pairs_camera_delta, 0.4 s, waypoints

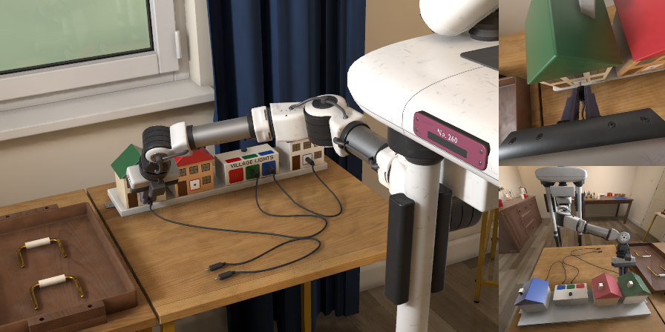R -238 73 1827, -20 54 82, 91 -21 36, 11. Base. Camera 878, -4 -91 -42

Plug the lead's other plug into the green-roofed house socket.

position x=-5 y=-5 z=+11 rotation rx=+0.1 ry=-0.1 rz=+0.1 grip=-11 | base forward=+0 left=+0 turn_left=+0.0
